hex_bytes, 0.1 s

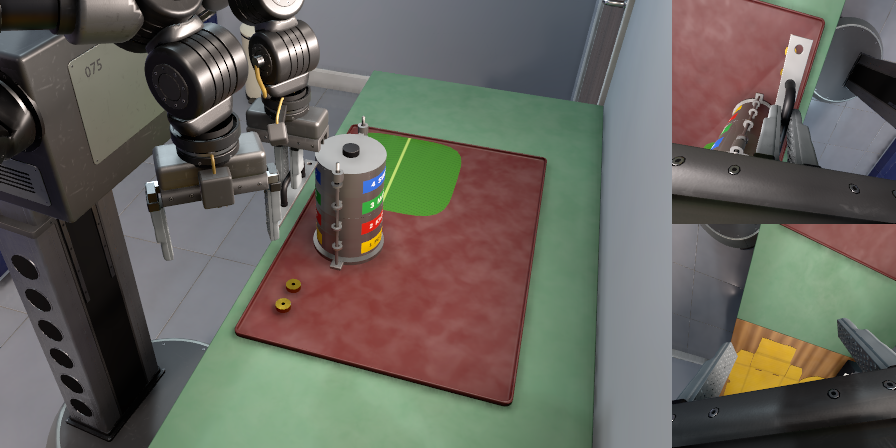R -128 506 577, 0 100 0, 96 0 29, 110. L -66 610 834, 0 100 0, -95 0 31, 9. Base. Camera 867, 0 64 77, 100 -1 0

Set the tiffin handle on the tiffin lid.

80080080080080080000071580A761800800800FFF800800800
